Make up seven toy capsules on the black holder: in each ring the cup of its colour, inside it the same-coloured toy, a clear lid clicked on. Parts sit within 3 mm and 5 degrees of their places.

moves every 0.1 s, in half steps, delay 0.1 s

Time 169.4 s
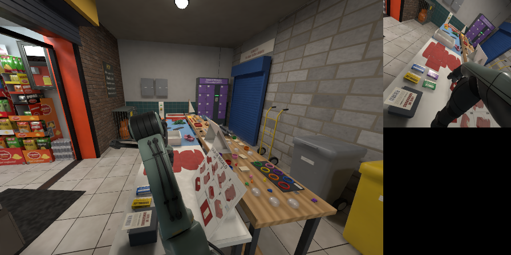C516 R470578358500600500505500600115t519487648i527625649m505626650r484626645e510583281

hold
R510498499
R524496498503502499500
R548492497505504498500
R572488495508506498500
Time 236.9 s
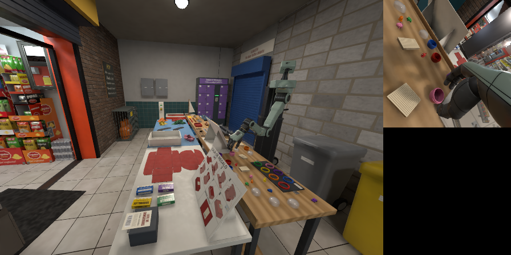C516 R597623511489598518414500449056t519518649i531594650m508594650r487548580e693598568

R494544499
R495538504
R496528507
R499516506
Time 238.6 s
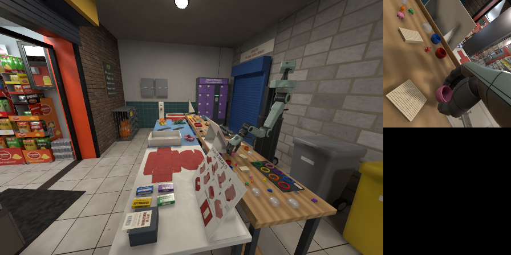C516 R595632511489598518414500449042t520526649i530588650m508587650r487548578e694599569

Rt500507499i500496499r500500497
Rt500506499r500500497
Rr500500497
Rr500501497
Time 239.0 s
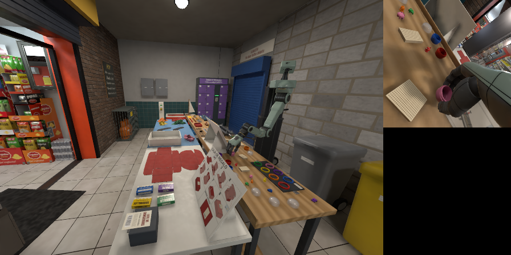C516 R595632511489598518414500449042t520526649i531588650m508587650r487548573e694599569

R502498501
R503484499
R504468497t500507499r500501498
R505454496
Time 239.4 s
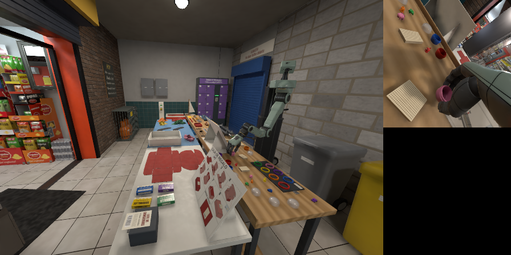C516 R595630511489598518414500449042t520526649i531588650m508586650r487549571e693599568

R508448491
R521464482500494500500
R539484471501488498500
R559498460501482498500
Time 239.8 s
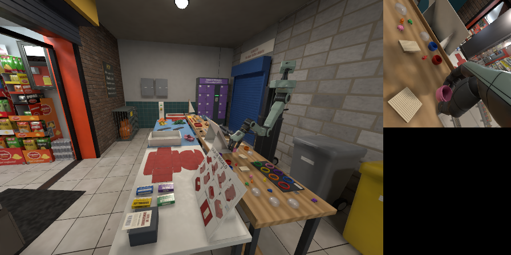C516 R599621507488598517415500447042t520526649i531588650m508586650r487550569e694598566

R572500446500478500500
R582502440500476500500
R583502439498476499500
R582502440499476497500
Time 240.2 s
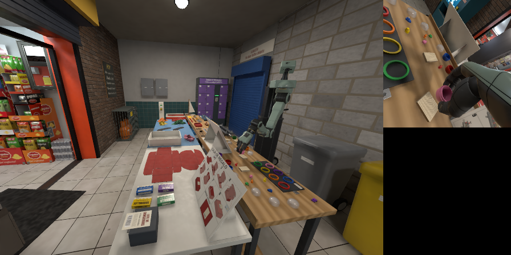C516 R615621495485598516426499433042t520526649i531588650m508586650r487550569e702601564

R582502440501474498500
R583500439498474499500
R582502440498476499500
R582502440501476498500
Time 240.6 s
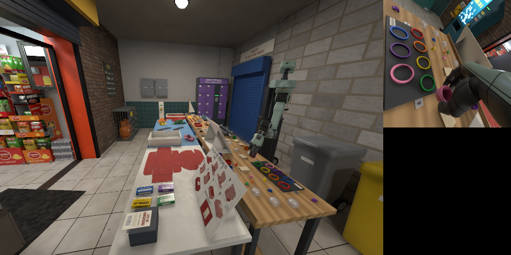C516 R634621481483598512440499420042t520526649i531588650m508586650r487550569e709603562

R580502439501474498500
R572508446498478499500
R561516456498482499500
R537524475499488497500
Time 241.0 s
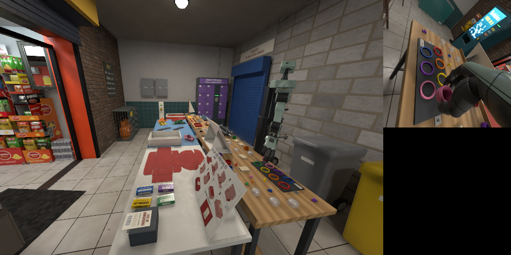C516 R651622469481598510455500411042t520526649i531588650m508586650r487550569e714603559

R514528492
R503520499498498499500
hold
hold
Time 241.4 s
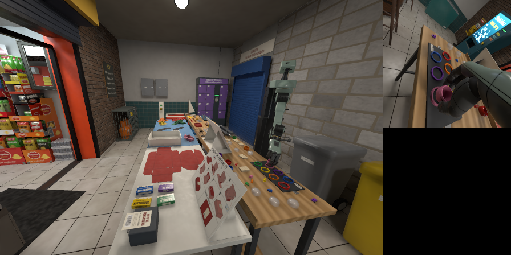C516 R654626466481598509459500409042t520526649i531588650m508586650r487550569e715604559

hold
R499508502
R499518502
R499520502
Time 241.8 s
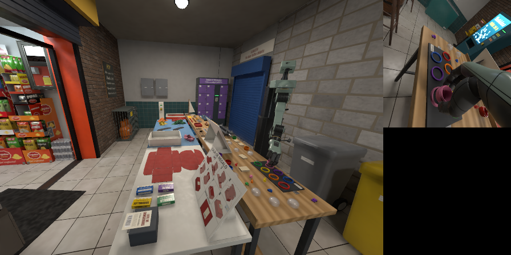C516 R654628466481598509459500409042t520526649i531588650m508586650r487550569e716604560

R499516502
R501510503
hold
hold
